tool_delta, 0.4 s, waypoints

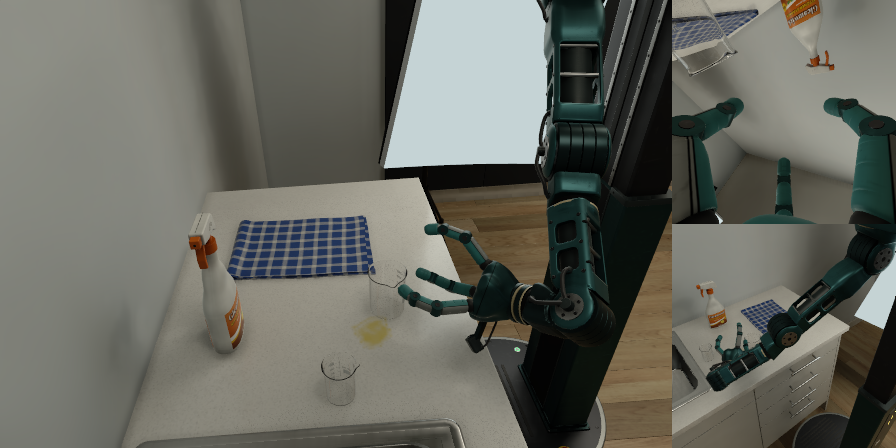R 113 501 608, -87 -15 46, -17 -79 -58, 104, tips 0 -61 152, 52 30 153, -52 30 153. Camera 688, -3 56 83, 100 5 0

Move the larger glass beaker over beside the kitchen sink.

R496484515456502476501t500500500i500500500m500500500
